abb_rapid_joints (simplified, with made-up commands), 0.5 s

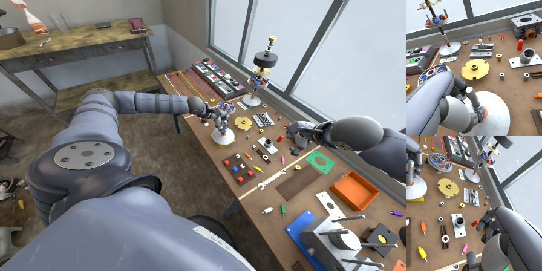R joints 86 37 -88 114 56 -70 58, 521 -49 974, 0 0 -100, 91 42 0, 25, tips 16 19 106, 16 75 108, 6 43 74, -10 40 66, -22 39 59. L joints 59 65 -79 108 58 -35 53, 539 221 861, -1 -38 -93, -99 11 -3, 6, tips 16 -33 124, 16 -63 125, 6 -45 62, -10 -43 56, -22 -42 50. Torso joints 681. Base. Head 35 52. Camera 111 44 1385, 50 36 -79, 58 -81 0
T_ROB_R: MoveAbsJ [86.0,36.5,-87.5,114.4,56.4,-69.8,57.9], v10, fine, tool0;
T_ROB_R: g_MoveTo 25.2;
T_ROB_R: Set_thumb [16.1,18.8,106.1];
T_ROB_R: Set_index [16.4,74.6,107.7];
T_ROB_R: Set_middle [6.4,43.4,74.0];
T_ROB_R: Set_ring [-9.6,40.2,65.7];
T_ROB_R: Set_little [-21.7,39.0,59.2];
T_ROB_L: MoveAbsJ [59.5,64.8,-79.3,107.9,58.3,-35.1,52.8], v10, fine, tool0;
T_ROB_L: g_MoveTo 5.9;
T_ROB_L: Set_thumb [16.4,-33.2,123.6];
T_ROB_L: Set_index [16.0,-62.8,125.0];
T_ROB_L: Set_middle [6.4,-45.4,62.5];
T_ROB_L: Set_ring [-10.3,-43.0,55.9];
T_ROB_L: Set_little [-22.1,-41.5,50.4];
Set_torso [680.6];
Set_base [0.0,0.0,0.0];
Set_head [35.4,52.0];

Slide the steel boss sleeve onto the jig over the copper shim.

T_ROB_R: g_MoveTo 25.5;
T_ROB_R: Set_thumb [16.0,18.3,106.1];
T_ROB_R: Set_index [16.6,75.1,107.3];
T_ROB_R: Set_middle [6.4,43.4,74.1];
T_ROB_R: Set_ring [-9.6,40.2,65.8];
T_ROB_R: Set_little [-21.6,38.9,59.2];
T_ROB_L: MoveAbsJ [59.5,64.8,-79.4,107.9,58.4,-35.2,52.8], v10, fine, tool0;
T_ROB_L: g_MoveTo 10.2;
T_ROB_L: Set_thumb [16.2,-29.7,123.8];
T_ROB_L: Set_index [16.2,-65.9,125.2];
T_ROB_L: Set_middle [6.4,-44.6,63.2];
T_ROB_L: Set_ring [-10.5,-43.3,55.8];
T_ROB_L: Set_little [-21.5,-41.1,50.8];
